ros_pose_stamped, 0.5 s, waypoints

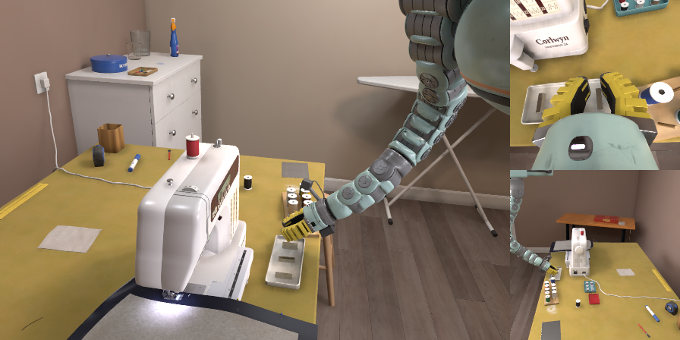R 458 132 61, 56 60 -57, 73 -69 0, 18. Camera -242 750 639, 74 -54 -41, -57 -82 3
pose: {position: {x: 0.4581, y: 0.1318, z: 0.0612}, orientation: {x: -0.815, y: -0.351, z: -0.423, w: 0.184}}
gripper: {position: 0.0177}

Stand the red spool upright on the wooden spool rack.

pose: {position: {x: 0.4584, y: 0.1318, z: 0.0613}, orientation: {x: -0.814, y: -0.351, z: -0.424, w: 0.185}}
gripper: {position: 0.0160}
